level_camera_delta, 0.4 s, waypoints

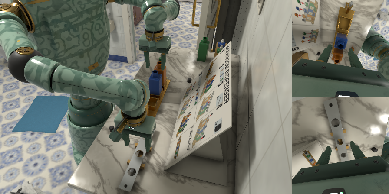R -51 561 408, 0 100 -1, -95 0 33, 60. L 18 472 723, 1 100 -1, -94 1 33, 53. Base. Camera 638, -3 66 75, 100 4 0

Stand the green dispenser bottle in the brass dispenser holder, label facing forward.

R500500500 L559459568501541500500 B500500500
